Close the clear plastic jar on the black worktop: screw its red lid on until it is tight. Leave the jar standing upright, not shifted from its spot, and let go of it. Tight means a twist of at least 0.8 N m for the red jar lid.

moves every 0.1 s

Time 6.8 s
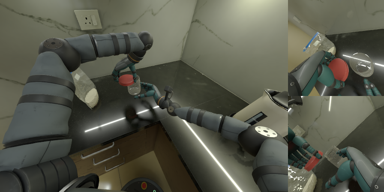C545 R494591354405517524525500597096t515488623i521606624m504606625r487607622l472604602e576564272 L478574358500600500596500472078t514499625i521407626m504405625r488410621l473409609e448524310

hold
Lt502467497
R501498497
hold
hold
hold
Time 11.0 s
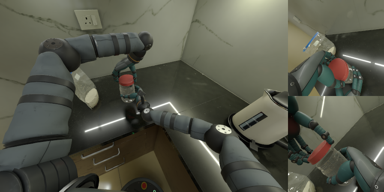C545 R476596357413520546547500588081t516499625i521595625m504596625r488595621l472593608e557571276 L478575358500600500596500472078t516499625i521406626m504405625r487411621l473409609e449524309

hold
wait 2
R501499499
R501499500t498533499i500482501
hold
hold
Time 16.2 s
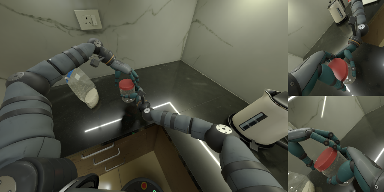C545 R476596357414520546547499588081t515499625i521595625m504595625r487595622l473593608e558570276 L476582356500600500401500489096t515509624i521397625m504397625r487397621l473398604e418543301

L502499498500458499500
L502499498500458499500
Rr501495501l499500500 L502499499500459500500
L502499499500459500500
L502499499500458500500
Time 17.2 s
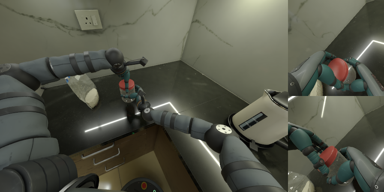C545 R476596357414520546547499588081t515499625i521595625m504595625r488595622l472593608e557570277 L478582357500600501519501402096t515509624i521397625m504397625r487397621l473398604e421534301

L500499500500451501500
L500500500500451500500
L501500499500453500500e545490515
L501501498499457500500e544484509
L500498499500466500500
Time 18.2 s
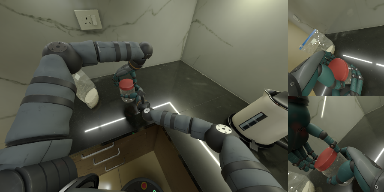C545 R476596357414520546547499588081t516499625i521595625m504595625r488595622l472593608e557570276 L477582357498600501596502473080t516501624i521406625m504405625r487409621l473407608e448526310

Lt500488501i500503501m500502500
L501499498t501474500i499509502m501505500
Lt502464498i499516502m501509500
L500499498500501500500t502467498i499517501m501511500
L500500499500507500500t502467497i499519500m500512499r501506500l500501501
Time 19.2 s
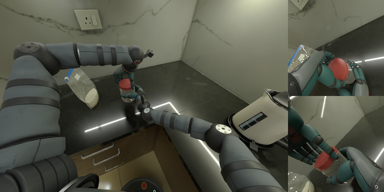C545 R476596358414520546547499588081t516499625i521595625m504596625r488595622l473593607e557570277 L477582357499600501563501423078t517498625i520405625m503405625r487410621l473410609e434526306

L500500497500552501500t499466497m502511500e457512481
L500500498501552500500
L501500498500549500500
L500500498500547500500
L500500498501544500500t498467497i500518501r500502500
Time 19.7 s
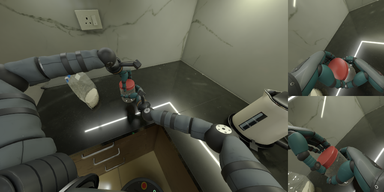C545 R476596358414520546547499588081t515499625i521595625m504596625r488596622l473593607e558570277 L477583357500600500474500403078t516498625i521405625m503405625r487410621l473410609e414535295

L500500498501541500500
L500499498500540500500e497505498
L500499498500539500500
L500499498501539500500
L500500498501540500500e512511514
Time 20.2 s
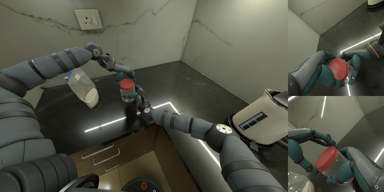C545 R476596358414520546547499588081t515499625i521595625m504596625r488596622l473593607e558570277 L477582356501600500415501447078t515498625i521405625m504405625r487410621l473410609e412538295

L500500498500541500500
L500501498500540500500
L500500498500535499500
L500500497500528500500
L501500497500522500500
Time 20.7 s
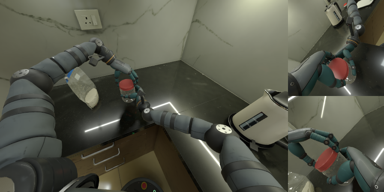C545 R476596357414520547548499588081t515499625i521595625m504596625r488596622l473593607e557570276 L476583357502600499400502509078t520498625i520405625m502405625r487411621l473410609e423541304

L501500497500516500500t493467497r501499500
L501500496500510500500
Lt488467496i502519501r500499500
Rt499532499i500481501m501491500r500494501 Lt487467496r500502500
hold
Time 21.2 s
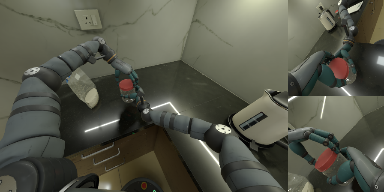C545 R476596357415521548549498587081t515499625i521595625m504596625r487595622l473593607e557570276 L477583357502600499402502522077t521497625i519405625m502405625r487411621l473410609e427542306

Lt486468496i503519501m504510500
L500499497500507500500t485467496r500500501
L500499496500510500500
L501500496501510500500t484467495m504511499r500502500
L500500497501509501500r500504500
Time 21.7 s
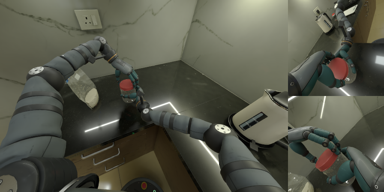C545 R476596357415521548549499587079t516500625i521594625m505594625r487595622l472594607e557570277 L477582356502600499405502530078t516497625i521404625m503404625r487409622l473410609e429542307

L499500498500506501500
Rm500493500r501495500l500497501 Lt489469496m504513500
hold
hold
R502503498 L501504497
R502507498 L503507496
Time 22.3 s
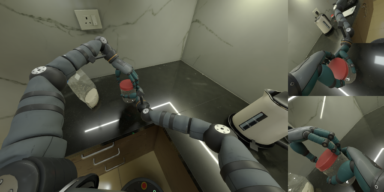C545 R476596358415520548549499587079t516500625i521594625m505594625r488595622l472594607e556571276 L477583356502600499405502532078t516497625i521404625m503404625r487410622l473410609e430542308

R501508498 L504508496
R500506498 L504506496501504501500
R500503498t497531499l501498501 L503503496500507500500
R499500498500497500500 L502501497500510500500t488467496
R499500498 L501500498500511500500
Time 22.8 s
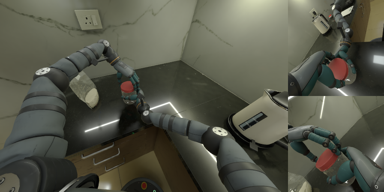C545 R477599358415520549550498587079t516500625i521594625m505594625r488595622l473595607e556573276 L478586356501600499407501536078t517498625i520405625m505405625r487411622l473410609e431543309

Rt496531499l501499500 L501500497500512500500i503518501m502511499r501502500
L501500497500511500500
L501500497500510500500t486467495
Rl500497502
hold
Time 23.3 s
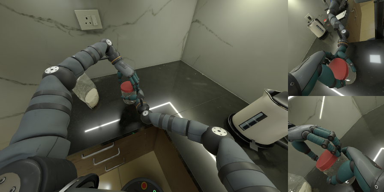C545 R476599358416520550550498586079t516500625i521595625m505594625r488596622l473595607e556573276 L478586356501600499411501546078t518498625i520405625m505405625r487411622l473410609e436543311

Lt484467495m501511500
hold
Lt493475499i503514501m501508500r501501500
Rt495531499m499493500l501495502 Lt495492500i501505501m501503500l500499500
L501500497t500501500i500499500m500499500r500499500
Lt498501500r500498500
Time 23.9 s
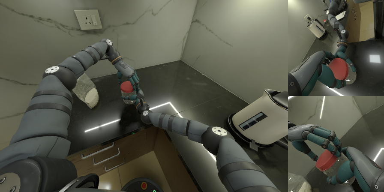C545 R476599358415521549549498587079t516500625i521594625m505594625r488595622l473594607e556573276 L478586356501600499412501548080t520500624i520404625m504405625r487411622l473410609e436543311

R500500498 Lt498501500i500498500m500497500r500497500l500498499
Lt498501500i500498500m500497500r500497500l500497499
Lt498506500i500498501m500494500r500493500l500493497
Lt497507500i501496500m500496500r500490500l500492496
Li501498500m500498500l500494497
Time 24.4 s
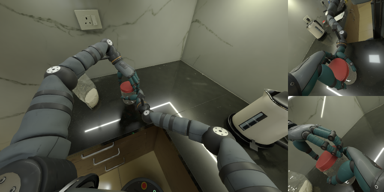C545 R476599357414520547547498588079t515500625i521594625m505594626r488595622l473595607e556573276 L478586356501600499413501549093t517507624i520399626m504399625r487403622l473404607e436543311

Lt498501500
L500498498t499503499i500495498m500496500r500495499l499494497
L500491498t500504499i500492498m500495500r500494500l499494497
L500480497i500492497r500495500l499494497e505489499
L499464491501495500500i500496499e493481495
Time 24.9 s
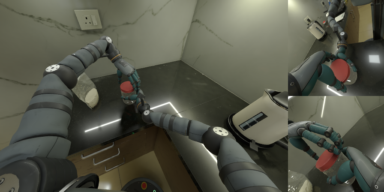C545 R476599357414520546547498588079t515500625i521594625m505594626r488595622l473595607e556573276 L478582356501600499413501549096t515512623i521395624m504394625r487393622l472397603e437541311

R501499499 L496451484500490500500
R503495504 L490449474500483500500
R506490511500501501500 L488455468500479500500
R510488523500503501500 L490468473500482499500
R513492532500504501500 L495480482500488499500
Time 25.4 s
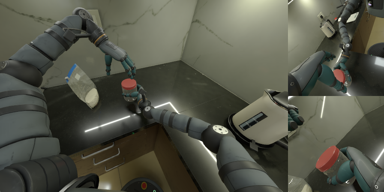C545 R478596363414520548548499588079t515500624i521594625m504594626r488595622l473595607e555571277 L473558344501600500403501522096t516513623i521394624m504394625r487393622l472395602e420534300

R514498532500503501500 L499490491499494500500
R512503526500502501500
R509506517
R506508509
R504505503500501500500
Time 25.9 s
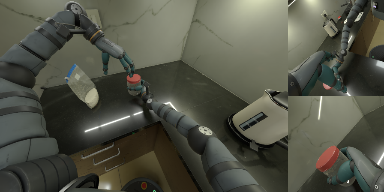C545 R483598376415519550551499586079t515500624i521594625m504593626r488595622l473595607e544574276 L473556342502600499401502517096t516513623i521394624m504394625r487393622l472395602e418534298

hold
R501499497500501500500
hold
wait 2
Rt498531499l500496502
L502499498
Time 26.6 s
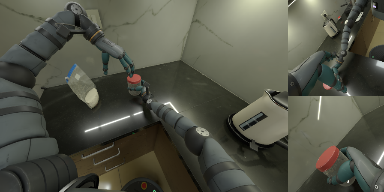C545 R483599377416519551552499586079t515500624i521594625m504593626r488595622l473595607e543574276 L473556342502600499401502517096t516513623i521394624m504394625r487393622l472395602e418534299

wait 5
L501500498
Rt499527500i501486502m499495500
Rt499511501i500494501m500498500r500498500l500498501
Rt500499500i499500500m500501500r500501500l500501500
Ri500501500
Rt500499500i500501500m500502500r500502500l500502499
Ri500502500m500503500r500503500l499503499
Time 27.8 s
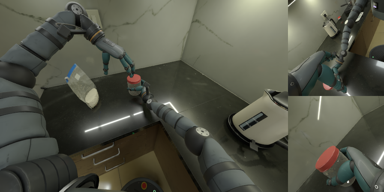C545 R483599377416519551552499586085t515495624i521596625m504595626r488596622l473595607e543574276 L473556342502600499401502517096t516513623i521394624m504394625r487393622l472395602e418534299

Rt500498501i500504500m500505500r500505500l499504498
Rt500492499i500506500m500510500r500507500l499509495
Rt500491498i499506499m500509500r500507500
Rt500494498i499505499r500506500
Ri499505498l500501500
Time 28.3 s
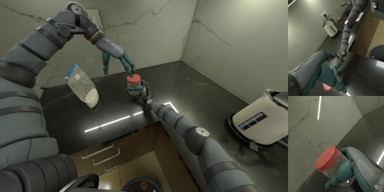C545 R483599377416519551552500586096t515486622i521605624m504606626r488606622l472605602e543574276 L473556342502600499401502517096t516513623i521394624m504394625r487393622l472395602e418534299

Rt500501500i500502499r500501500l500499501
Rt500502501l500499501
Ri501499501
hold
hold
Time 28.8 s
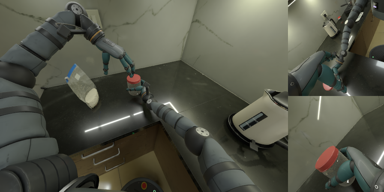C545 R483599377416519551552500586096t515487623i521607624m504606626r488607622l472604602e543574276 L473556342502600499401502517096t516513623i521394624m504394625r487393622l472395602e418534299

hold
hold
hold
R505497494
R511495491
R520493487
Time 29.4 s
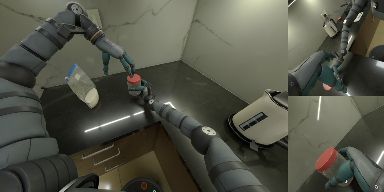C545 R486598375416519551552500586096t515487623i521606624m504606626r488607622l472604602e548574276 L473556342502600499401502517096t516513623i521394624m504394625r487393622l472395602e418534299

R526490482
R531484479
R534478477e546474494
R535475477e541462494
R533475478e535463492
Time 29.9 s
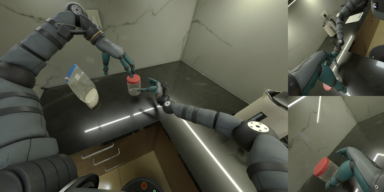C545 R504589364416519551552499585096t515487623i521606624m504606626r488607622l472604602e572561274 L473556342502600499401502517096t516513623i521394624m504394625r487393622l472395602e418534299

R526480483e525475491 Le502498501
R517487489e515484493
R508493494e506491497
hold
hold
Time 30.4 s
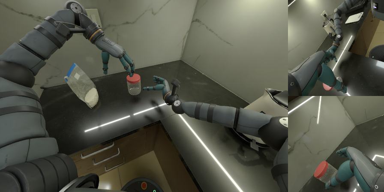C545 R510583361416519551552500586096t515487623i521606624m504606626r488607622l472604602e580552271 L473555342502600499401502517096t516513623i521394624m504394625r487393622l472395602e418533298

hold
hold
hold
hold
hold
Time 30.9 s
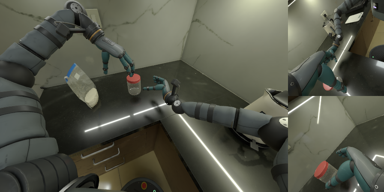C545 R510583361416519551552500586096t515487623i521606624m504606626r488607622l472604602e580552271 L473555342502600499401502517096t516513623i521394624m504394625r487393622l472395602e418533299

hold
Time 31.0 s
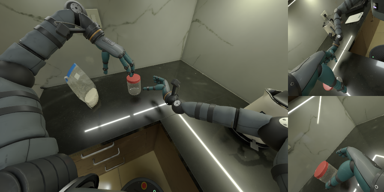C545 R510583361416519551552500586096t515487623i521606624m504606626r488607622l472604602e580552271 L473555342502600499401502517096t516513623i521394624m504394625r487393622l472395602e418533298

hold
hold
hold
hold
hold
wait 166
done
